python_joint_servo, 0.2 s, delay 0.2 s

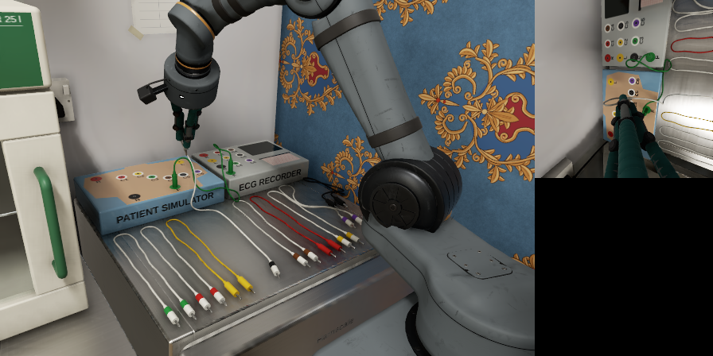R joints 19 -35 26 89 -38 48 67, 726 10 154, 50 -16 -85, -66 -70 -26, 13. Torso joints 698. Camera -55 392 451, 72 -56 -41, -60 -80 5
arm.servo_j([0.330, -0.611, 0.448, 1.547, -0.671, 0.839, 1.163])
arm.gripper.move(0.013)
torso.move(0.698)

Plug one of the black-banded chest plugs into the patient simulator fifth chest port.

arm.servo_j([0.504, -0.909, 0.517, 1.822, -1.456, 0.563, 2.172])
arm.gripper.move(0.000)
torso.move(0.699)
